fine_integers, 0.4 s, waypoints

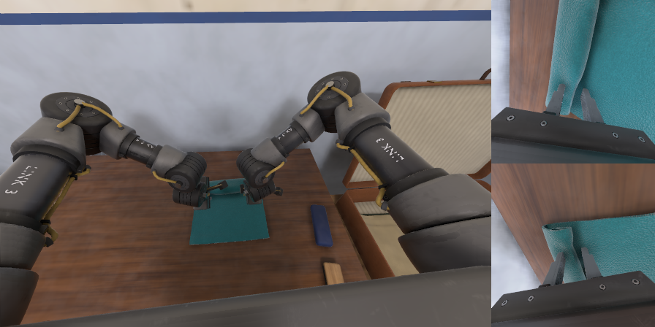R 490 -58 155, 51 7 -86, -86 1 -51, 32. L 489 108 152, 50 -7 -86, -86 1 -51, 31. Base. Head -6 49. Camera 128 -8 732, 66 -7 -75, -10 -100 0
49004,-5796,15458,-19091,18827,-4466,3209,48940,10759,15211,-19228,19713,-5983,3140,0,0,0,-996,8512

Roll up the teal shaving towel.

47859,-5737,15598,-20025,19860,-3179,3809,47822,10750,15369,-20259,20564,-4417,3883,-1,0,0,-991,8512
